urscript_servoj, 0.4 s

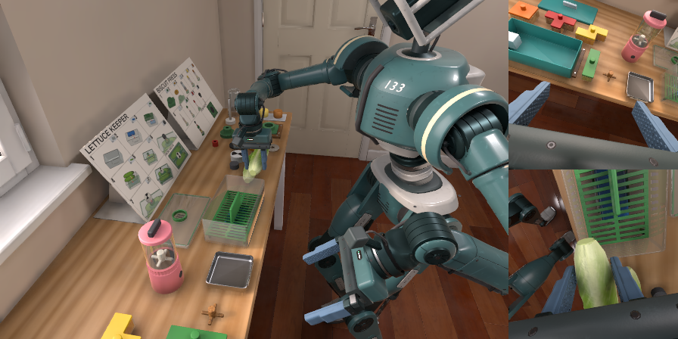R joints 64 40 -67 110 -102 102 2, 404 -149 157, -8 3 -100, 89 -45 -9, 45. L joints -16 56 31 126 -108 67 -2, 436 377 252, 72 -27 -64, -33 -94 2, 110. Torso joints 419. Base. Camera 616 717 761, -19 -80 -57, -97 24 -2
servoj([1.1147, 0.6971, -1.1748, 1.9229, -1.7775, 1.7778, 0.0386]) # right
rq_move(150) # right
servoj([-0.2738, 0.9814, 0.5478, 2.1987, -1.8900, 1.1761, -0.0369]) # left
rq_move(0) # left
set_torso([0.419])
set_base([0.000, 0.000, 0.0000])

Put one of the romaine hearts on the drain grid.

servoj([1.1981, 0.3920, -1.2498, 1.5513, -1.7964, 1.7318, 0.0151]) # right
rq_move(158) # right
servoj([-0.2738, 0.9811, 0.5493, 2.1986, -1.8882, 1.1765, -0.0381]) # left
